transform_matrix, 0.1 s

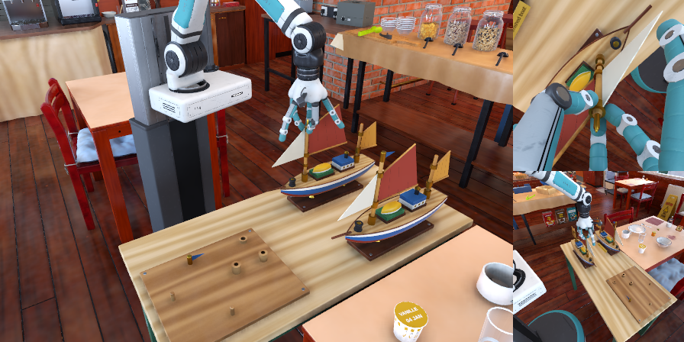R 549 53 257, 1 4 -100, -89 45 1, 11, tips 0 -15 145, 89 -29 145, 8 10 146, -8 11 146, -94 -31 144. Base. Camera 1147 -763 713, -60 61 -51, 72 70 -2
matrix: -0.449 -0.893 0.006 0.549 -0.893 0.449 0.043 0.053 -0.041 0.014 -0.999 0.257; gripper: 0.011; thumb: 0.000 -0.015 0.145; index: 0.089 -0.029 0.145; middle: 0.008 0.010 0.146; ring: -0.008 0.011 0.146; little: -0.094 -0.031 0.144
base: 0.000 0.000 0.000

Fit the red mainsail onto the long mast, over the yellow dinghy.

matrix: -0.449 -0.893 0.012 0.549 -0.893 0.449 0.036 0.053 -0.037 0.005 -0.999 0.252; gripper: 0.001; thumb: 0.000 0.002 0.135; middle: 0.000 -0.003 0.137; ring: 0.000 -0.002 0.137; little: -0.099 -0.033 0.140
